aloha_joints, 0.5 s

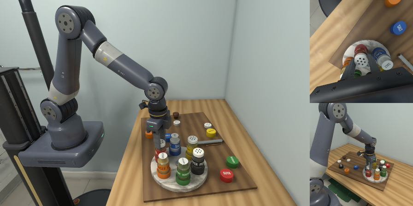R joints 10 34 91 0 54 13, 493 -73 123, 2 -1 -100, 38 93 0, 37. Torso joints 571. Base. Camera 550 -625 556, -11 90 -43, 99 9 -6
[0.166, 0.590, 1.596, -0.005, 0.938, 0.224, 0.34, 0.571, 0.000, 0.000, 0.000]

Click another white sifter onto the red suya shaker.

[0.164, 0.594, 1.589, -0.009, 0.950, 0.228, 0.49, 0.571, 0.000, 0.000, 0.000]
